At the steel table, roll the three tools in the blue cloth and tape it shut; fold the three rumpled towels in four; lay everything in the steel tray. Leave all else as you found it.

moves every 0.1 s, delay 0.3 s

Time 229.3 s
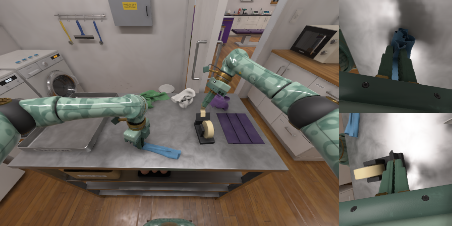C545 R542591352454584472493527596002e592551300 L468617315495599488536513592011e405551297 E500545

R500498495503500500500
R500498495503500501500
R500497495503500501500
R500497496503500500500
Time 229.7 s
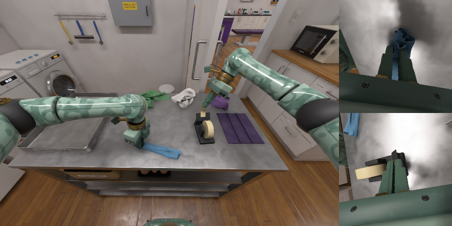C545 R542590351454586477493523597002e597552298 L468617315495599488536513592011e405551297 E500545

R500497496504500500500
R500497495504500500500
R500497494504500501500
R500497495503499501500
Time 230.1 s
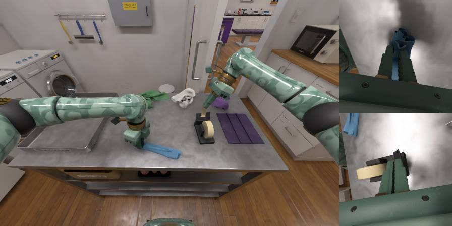C545 R542589349454586481493518598002e600553296 L468617315495599488536513592011e405551297 E500545

R500496496503499500500
R500496496503500500500
R500496496
R501495496501500500500
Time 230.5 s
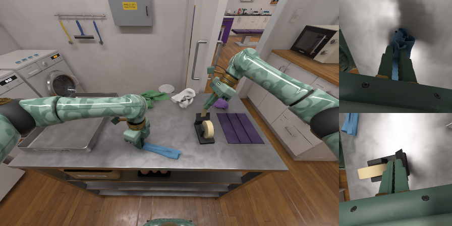C545 R542588347453587485492512599002e604554294 L468617315495599488536513592011e405551297 E500545

R501494496502500500500
R500495496502500500500
R500495496502500500500
R501495498
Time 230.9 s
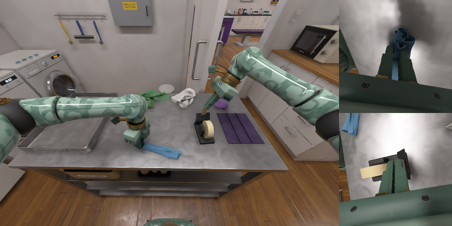C545 R543587345453588488492509599002e606553292 L468617315495599488536513592011e405551297 E500545

R500494498
R500494499
R500495499
R500495499
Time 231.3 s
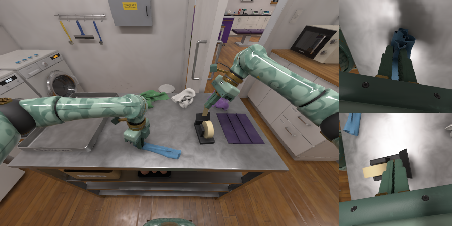C545 R543584344453588491493507599002e608553291 L468617315495599488536513592011e405551297 E500545

R500494499
R500494499
R500494499
R500495499
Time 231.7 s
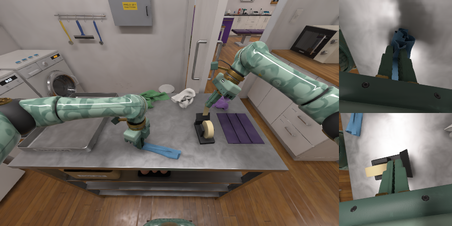C545 R543582344453588491492507599002e608551291 L468617315495599488536513592011e405551297 E500545

R500496499
hold
hold
hold
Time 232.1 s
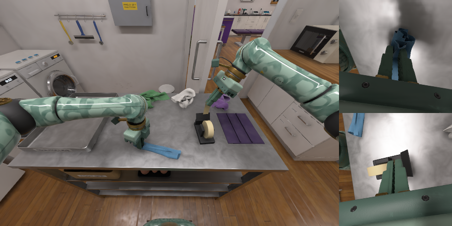C545 R543580344453588491493507599002e608550291 L468617315495599488536513592011e405551297 E500545

R497499499499501500500
R493498498498503500500
R487497497496505501500
R481496495493507501500
R477495494491509501500
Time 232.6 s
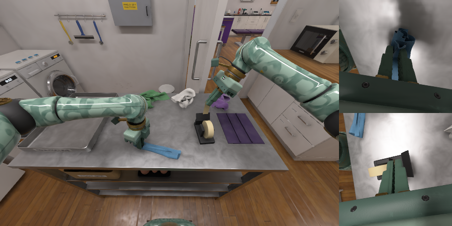C545 R542579344453588490494508599002e608550291 L468617315495599488536513592011e405551297 E500545

R474495494491510501500
R473495494490510502500
R472495493490510502500
R474499492491509501500
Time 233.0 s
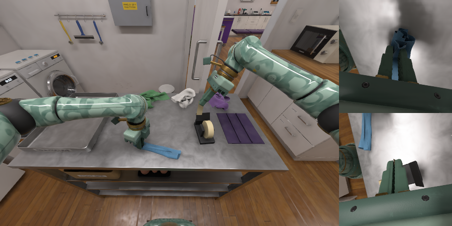C545 R533578341451586486505519598002e605548294 L468617315495599488536513592011e405551297 E500545

R477503491492507501500
R478508489492504502500
R480512487492502502500
R481514486493500502500
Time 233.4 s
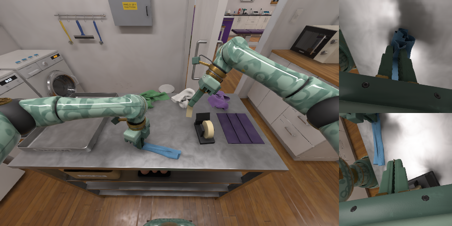C545 R521577338447583481518533593002e600548297 L468617315495599488536513592011e405551297 E500545

R481514486493500502500
R481514486493500502500
R481515486494500502500
R481515486494500501500
